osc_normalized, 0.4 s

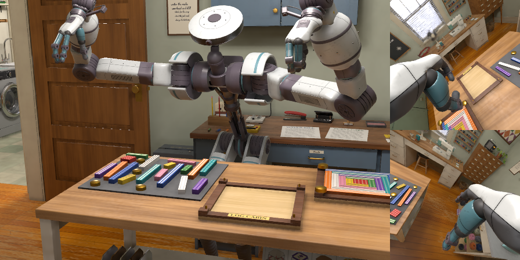R 632 -406 1258, 0 1 -100, 100 0 0, 119, tips 21 -14 152, 30 130 154, 6 130 155. L 678 511 1233, 0 0 -100, -100 0 0, 21, tips 24 -28 134, 26 -83 135, 8 -55 93. Base. Camera 2043 883 1383, -86 -45 -23, -46 89 -1

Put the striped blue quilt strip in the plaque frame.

[0.002, -0.003, -0.001, 0.000, 0.000, 0.000, -1.00, 0.000, 0.000, 0.000, 0.000, 0.000, 0.000, 0.000, 0.000, 0.000, 0.000, 0.000, 0.000, 0.000, 0.000, 0.000, 0.77, -0.002, -0.014, 0.000, 0.000, 0.000, 0.000, 0.000, 0.000, 0.000, 0.000, 0.000, 0.000]
